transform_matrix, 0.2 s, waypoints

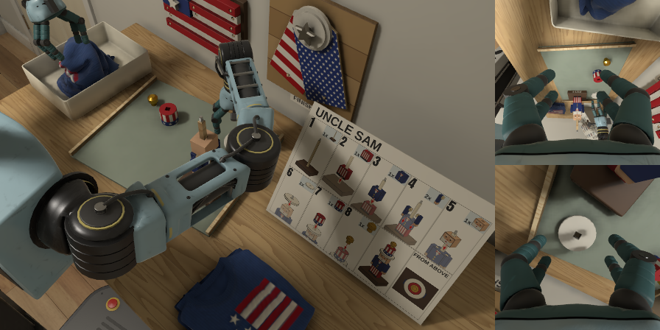R 571 -127 90, 0 0 -100, -49 87 0, 87, tips 19 -52 131, 19 52 131, -19 52 131, -19 -51 131. L 460 301 238, -3 -37 -93, 100 -7 0, 62, tips 19 39 131, 19 -39 131, -19 -39 131, -19 39 131. Base. Camera -70 -560 935, 51 32 -80, 53 -85 -1
right matrix: -0.869 -0.494 -0.001 0.571 -0.494 0.869 -0.002 -0.127 0.002 -0.001 -1.000 0.090; gripper: 0.087; thumb: 0.019 -0.052 0.131; index: 0.019 0.052 0.131; middle: -0.019 0.052 0.131; ring: -0.019 -0.051 0.131
left matrix: 0.067 0.997 -0.027 0.460 0.924 -0.073 -0.374 0.301 -0.375 0.000 -0.927 0.238; gripper: 0.062; thumb: 0.019 0.039 0.131; index: 0.019 -0.039 0.131; middle: -0.019 -0.039 0.131; ring: -0.019 0.039 0.131
base: 0.000 0.000 0.000

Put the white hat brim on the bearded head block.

right matrix: -0.870 -0.494 -0.001 0.571 -0.494 0.870 -0.001 -0.127 0.001 0.000 -1.000 0.088; gripper: 0.088; ring: -0.019 -0.052 0.131
left matrix: 0.067 0.997 -0.027 0.459 0.924 -0.072 -0.375 0.300 -0.376 0.000 -0.927 0.238; thumb: 0.019 0.040 0.131; index: 0.019 -0.040 0.131; middle: -0.019 -0.040 0.131; ring: -0.019 0.040 0.131
